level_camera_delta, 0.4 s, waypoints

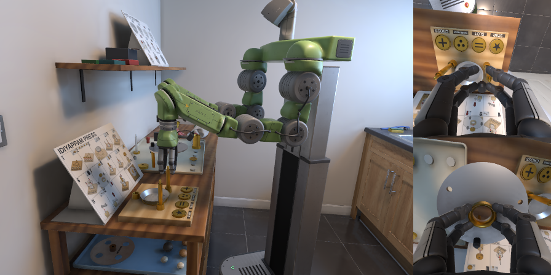R -165 345 1139, 0 100 0, 11 0 -99, 34, tips 19 -25 146, 18 25 146, -18 26 146, -18 -25 146. L -125 354 853, 0 100 -1, -2 -1 -100, 11, tips 18 13 147, 18 -13 147, -18 -14 147, -18 14 147. Base. Camera 1378, 1 26 97, 100 -4 0

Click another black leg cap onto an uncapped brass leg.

R500498500500500501485t499531485i507457477m507456475r507543476 L526497474500447500499t500500500i500500500m500511496r500488496 B500500500
